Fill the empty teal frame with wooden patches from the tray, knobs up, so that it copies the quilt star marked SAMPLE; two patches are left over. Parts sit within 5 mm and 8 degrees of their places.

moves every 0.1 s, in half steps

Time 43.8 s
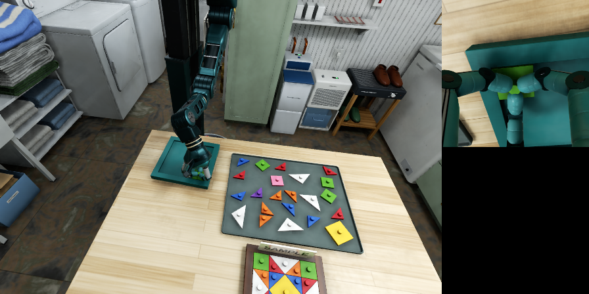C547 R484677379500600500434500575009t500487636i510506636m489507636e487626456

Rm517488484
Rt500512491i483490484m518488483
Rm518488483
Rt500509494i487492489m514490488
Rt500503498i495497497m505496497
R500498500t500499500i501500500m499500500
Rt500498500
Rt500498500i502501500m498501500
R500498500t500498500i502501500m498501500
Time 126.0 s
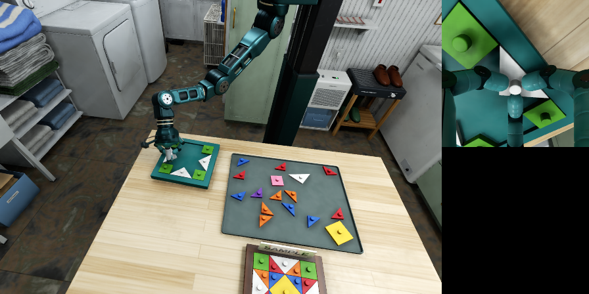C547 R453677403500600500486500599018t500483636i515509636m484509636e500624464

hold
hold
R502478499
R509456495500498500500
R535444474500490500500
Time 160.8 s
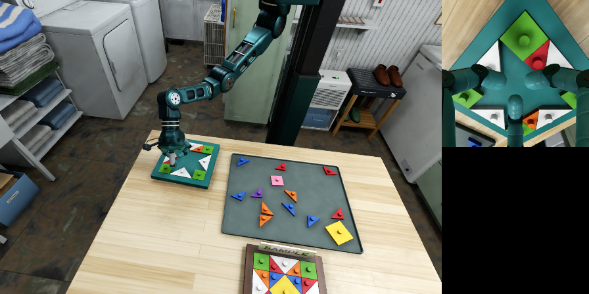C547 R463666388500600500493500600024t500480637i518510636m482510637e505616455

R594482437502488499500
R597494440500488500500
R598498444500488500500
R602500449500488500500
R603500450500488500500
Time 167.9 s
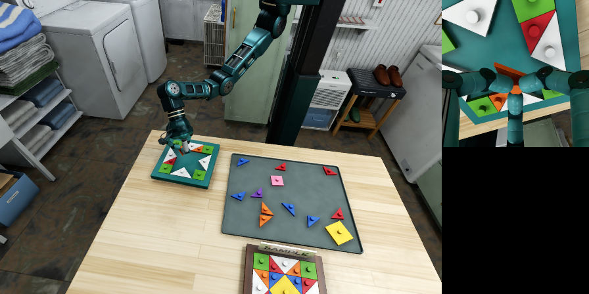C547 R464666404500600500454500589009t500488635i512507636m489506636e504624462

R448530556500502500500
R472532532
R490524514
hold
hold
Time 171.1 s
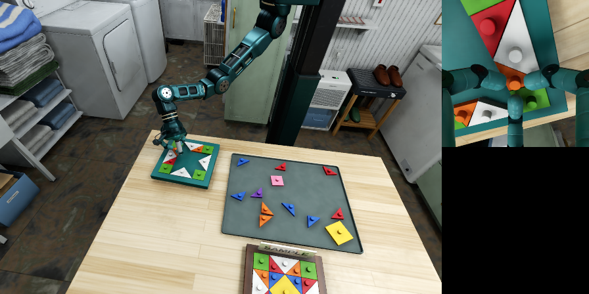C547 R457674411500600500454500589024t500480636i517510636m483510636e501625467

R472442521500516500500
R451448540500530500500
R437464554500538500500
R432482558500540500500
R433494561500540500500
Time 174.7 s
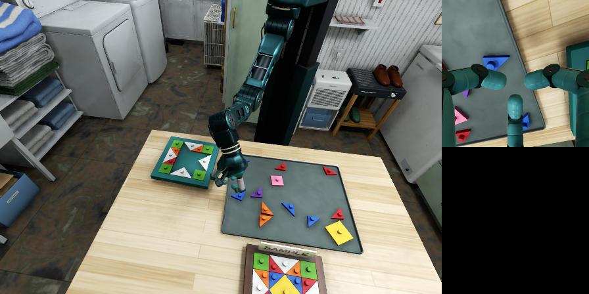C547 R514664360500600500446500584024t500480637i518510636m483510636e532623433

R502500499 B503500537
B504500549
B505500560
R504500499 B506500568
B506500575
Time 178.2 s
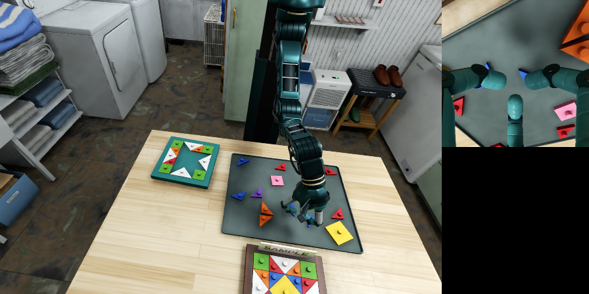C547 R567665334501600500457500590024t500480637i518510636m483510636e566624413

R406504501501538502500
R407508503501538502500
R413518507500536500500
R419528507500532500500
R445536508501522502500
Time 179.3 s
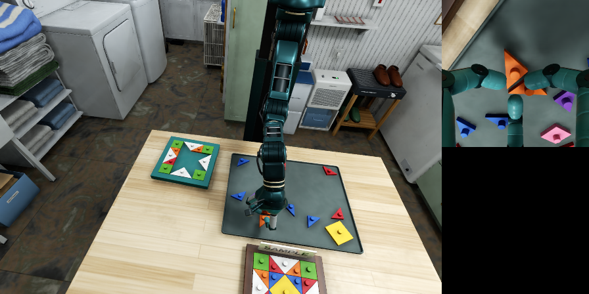C547 R542673335500600500490500599024t500480637i518510636m483510636e555627417

R502526499
R503532501
R501528502
R500520500
R500512500
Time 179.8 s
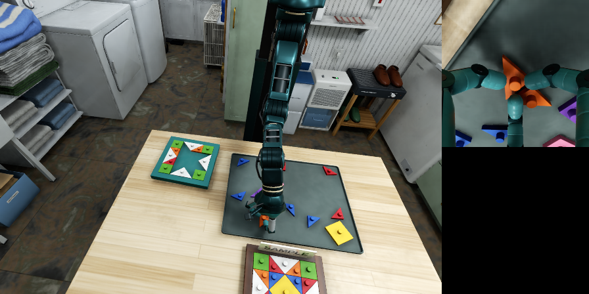C547 R543679336500600500490500599024t500480637i518510636m483510636e556628417

R499506498
hold
hold
R500498500t500503500i498499500m502499500
Rt500505500i496498500m504497500
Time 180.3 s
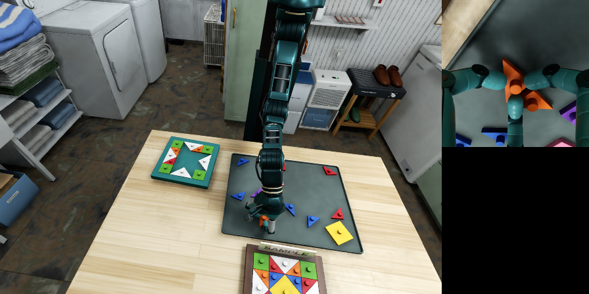C547 R543680335500600500490500599022t500481637i517510636m483510637e556628417

Rt500505500
Rt500504500i496498500m504497500
Rt500504500i496498500m504497500
Rt500504500i496498500m504497500
Rt500502500i498499500m501500500
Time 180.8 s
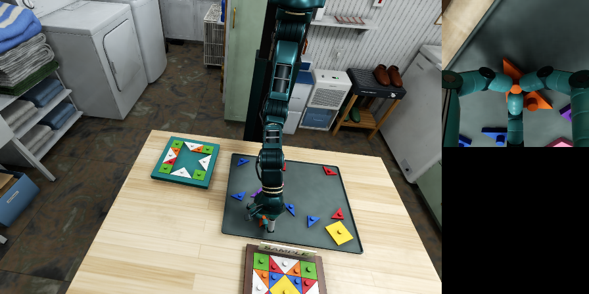C547 R543680335500600500490500599011t500487637i512507637m488507637e556628417

Rt500504496i493496495m507496494
Rt500509492i487492489m514492488
Rt500513489i482490484m519489483
Rm518490484
hold
hold
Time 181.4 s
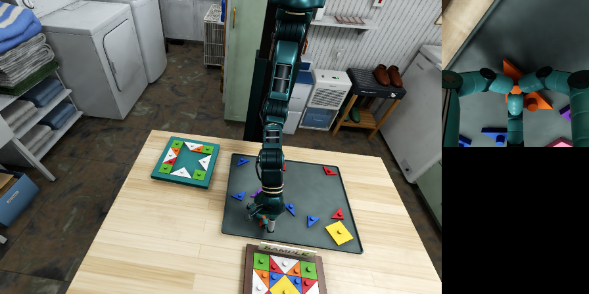C547 R543680335500600500490500599009t500488636i511507636m489506636e556628417

R500482500
R496462501
R476438505
R451430512
R422442519502502499500
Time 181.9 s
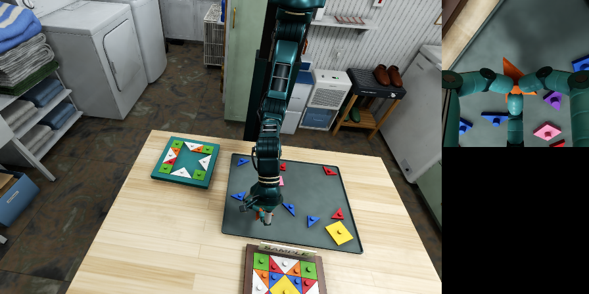C547 R536668337500600499490501599009t500488636i511507636m489506636e553626417

R404464528
R395482533
R395494540500502500500
R397498543
R398500547500502500500
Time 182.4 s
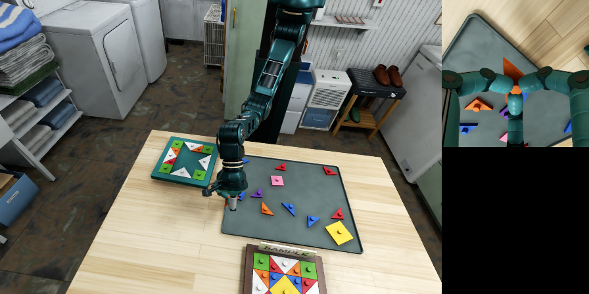C547 R510664347500600500492500600009t500488636i511507636m489506636e539624420

R399500551500502500500
R402500556500504500500
R406500561
R408500562
R411500565500502500500
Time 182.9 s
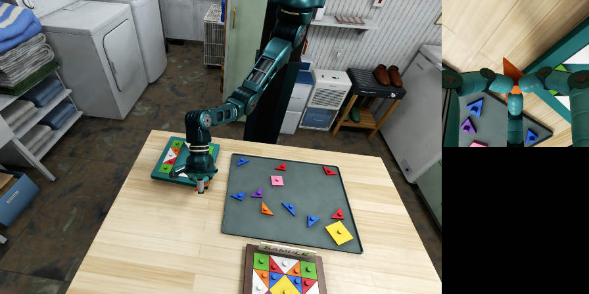C547 R485665362500600500494500600009t500488636i511507636m489506636e526623428

R414500571
R417502574500502500500
R420506577503502501500
R426514577
R437522571500502500500
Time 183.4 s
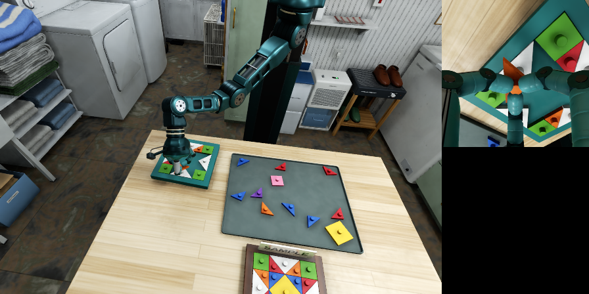C547 R465666381500600500495500600009t500488636i511507636m489506636e515622438

R455530551500502500500
R475532531
R492522512
hold
hold
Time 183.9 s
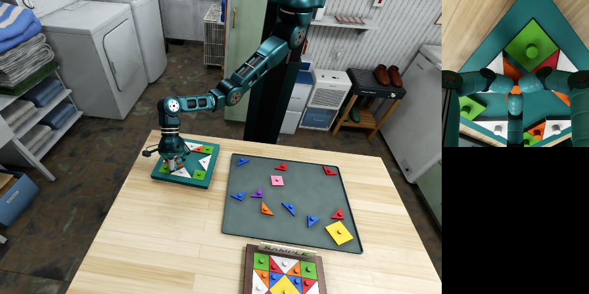C547 R460672387500600500496500600009t500488636i511507636m489506636e512623443

Rt500511492i482490484
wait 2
R500506500
R499510498500498500500
R500514500
R500514500
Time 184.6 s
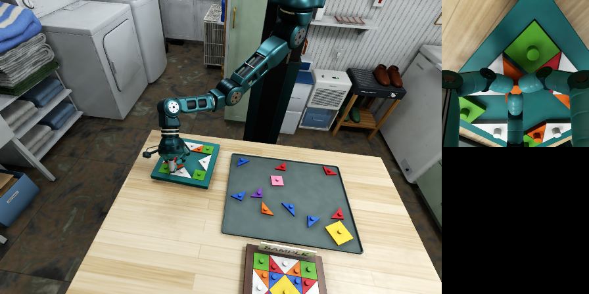C547 R460673386500600500495500600009t500488636i511507636m489506636e512623443

R500514500
R499512498
R499510498
R499508498
R497506497
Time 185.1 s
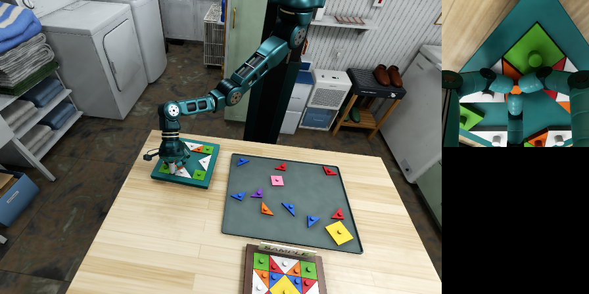C547 R460676386500600500495500600009t500488636i511507636m489506636e512623443

R497504497
hold
hold
Rt500509494i486492488m514492489
Rt500503498i495497497m505497497
R499498498t500499500i501500500m499500500
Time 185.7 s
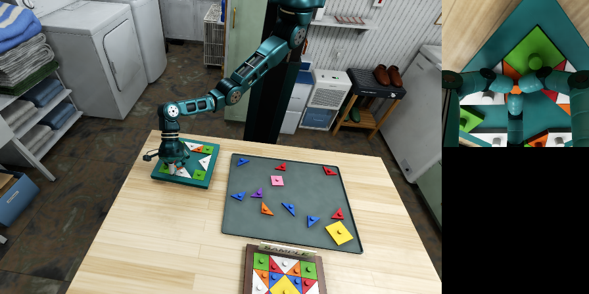C547 R459677386500600500495500600009t500488636i511507636m489506636e512622442

Rt500498500
R500498500t500498500i502501500m498501500
Rt500498500i502501500m498501500
Rt500494500i505503500m495503500
hold
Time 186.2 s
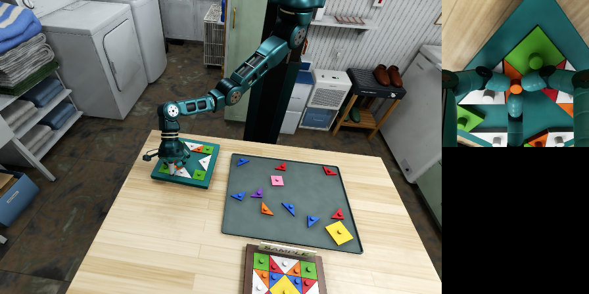C547 R459676386500600500495500600019t500483636i515509636m485509636e512622442

hold
hold
R500482500
R505464496500498500500
R525448480500488500500
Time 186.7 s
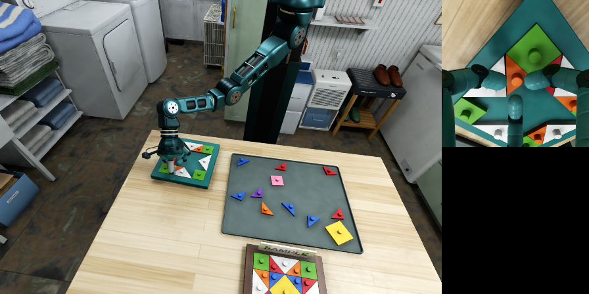C547 R460672385500600500494500600024t500480636i518510636m482510636e512622442

R548448463500478500500
R565458450500470500500
R572476447500468500500
R578490447499464498500
R580498451499464498500
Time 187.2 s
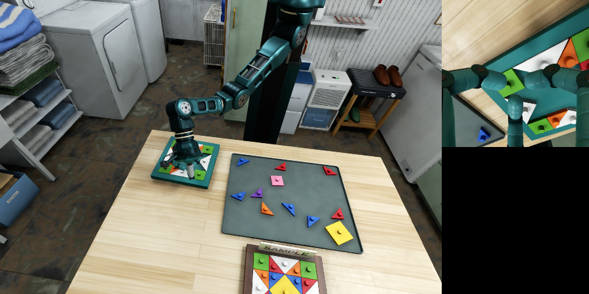C547 R477664373500600500467500594024t500480636i518510636m482510636e517621435

R575498455500466500500
R569498461500470500500
R554500473499478498500
R539502483499484498500
R518500491
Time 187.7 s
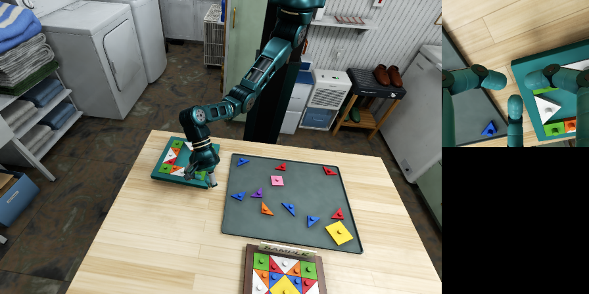C547 R491664365500600500449500586024t500480636i518510636m482510636e523622430

hold
hold
hold
B500500504
B500500516
B501500534
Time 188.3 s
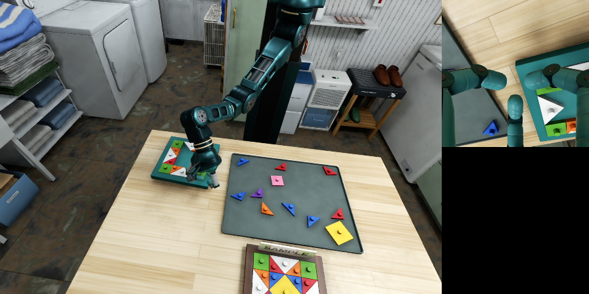C547 R493664364500600499446501584024t500480636i518510636m482510636e525622429

R504500499 B501500551
R506500498 B501500563
R506502498 B501500570
B502500571
B502500566
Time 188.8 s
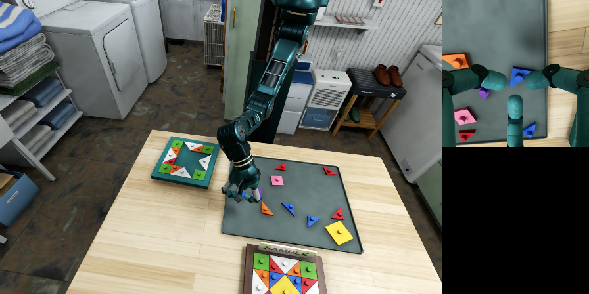C547 R527664349500600500429501571024t500480636i518510636m482510636e543622419

B501500555
B500500541
R496498501 B500500523
hold
R494498502
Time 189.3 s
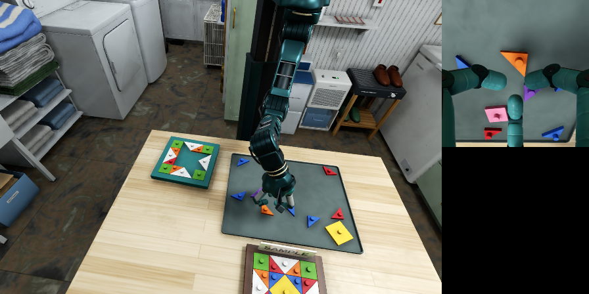C547 R547664344500600500421500561024t500480636i518510636m482510636e554622415

hold
hold
R502500499
hold
hold
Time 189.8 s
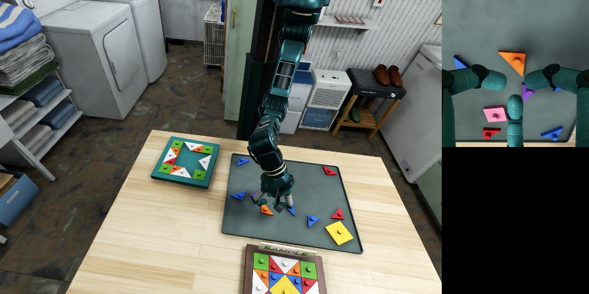C547 R546664344500600500421501562024t500480636i518510636m482510636e553622415

hold
R498520501
R497538499
R498552501
R497552499
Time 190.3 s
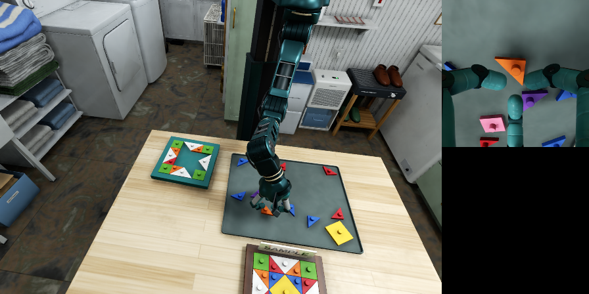C547 R545672344501600500421500562024t500480636i518510636m482510636e553623416

R498544501
R500530500
R502520499
R502516499
R500512500
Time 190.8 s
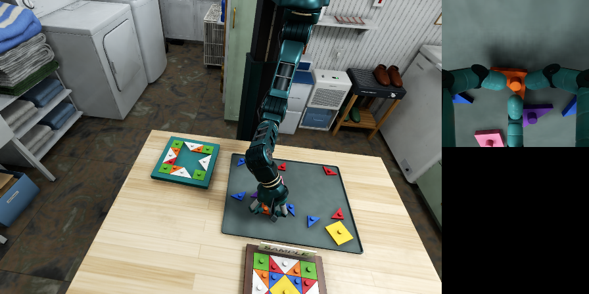C547 R545679344501600500421501562024t500480636i518510636m482510636e554624417

R500510500
hold
R500502500
hold
Rt500505500i496498500m504498500
R500500500
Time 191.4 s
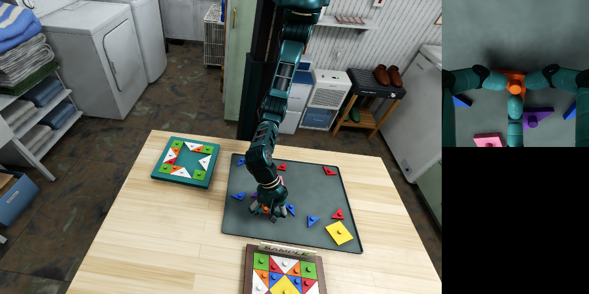C547 R545680344501600500421501562023t500481636i517510636m483510636e554624417

Ri496498500m504498500
Rt500504500i496498500m504497500
Ri496498500m504497500
Rt500503500i496498500m504497500
Rt500499500i499500499m501499499
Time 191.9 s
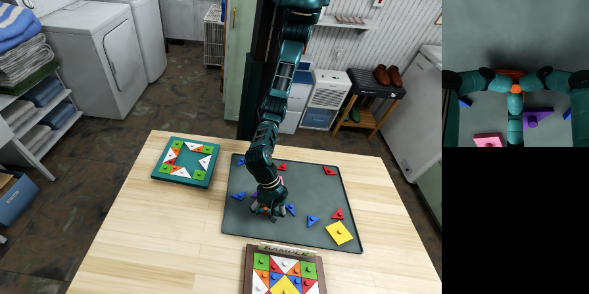C547 R545680344500600500421501562011t500487636i512507637m488507637e554624417

Rt500504496i493496494m507496493
Rt500510492i486492488m514492487
Rt500513490i482490484m518490484
Rt500512492i483490486
Rm517490486
hold
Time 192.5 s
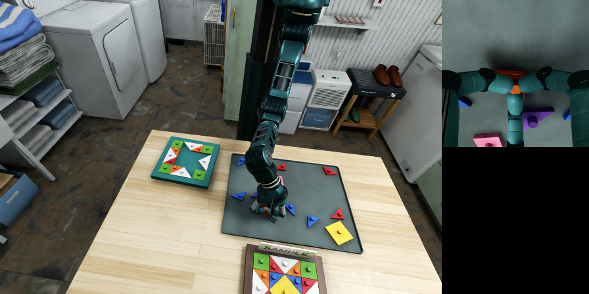C547 R545680344500600500421501562009t500488635i511507636m489506636e554624417

Ri483490485m517490485
hold
R500490500
R500472500
R487450505
R464432513
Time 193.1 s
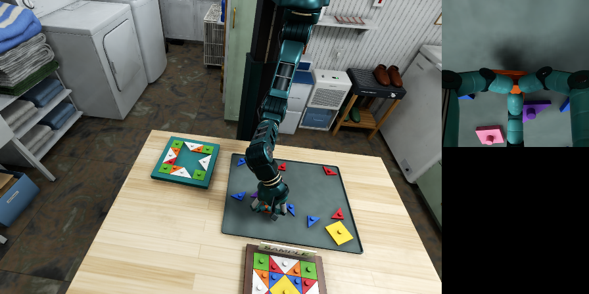C547 R545675344500600500421501562009t500488635i511507636m489506636e553624417

R435434527
R414452539
R402476547
R400490553
R402498556
